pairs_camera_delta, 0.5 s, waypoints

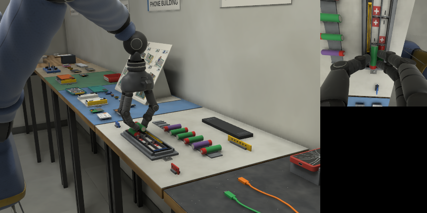R -69 54 1171, 3 97 25, -89 14 -43, 13, tips 0 -18 176, 15 17 177, -15 17 177. Base. Camera 402, -3 -97 -25

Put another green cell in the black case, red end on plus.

position x=+0 y=+3 z=+1 grip=-13 thumb thumb_x=+0 thumb_y=+4 thumb_z=-1 index index_x=+0 index_y=-2 index_z=-1 middle middle_x=+0 middle_y=-2 middle_z=-1 | base forward=+0 left=+0 turn_left=+0.0
